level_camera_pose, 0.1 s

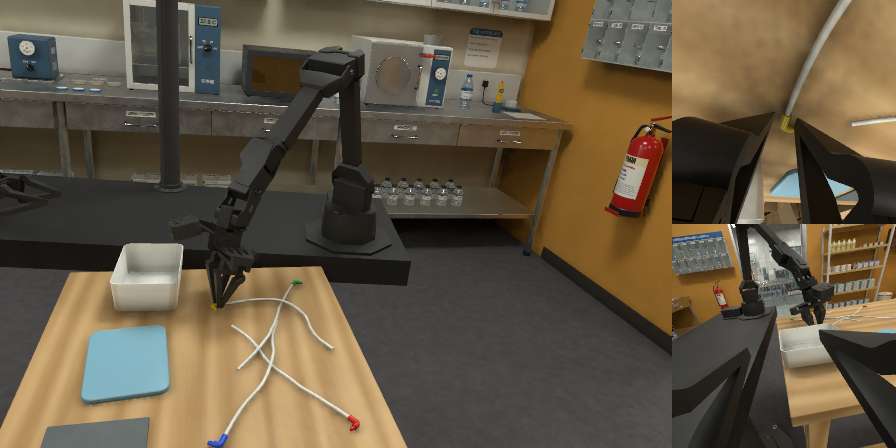R -484 361 875, 98 12 15, 16 -13 -98, 66. L -163 497 809, -17 95 -25, 46 -15 -88, 20. Camera 1332, 4 38 93, 99 -10 0
R379590469598512515516487402066 L459624452483595475546485412020

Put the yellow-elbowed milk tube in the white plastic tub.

L459624452483595475546485412000
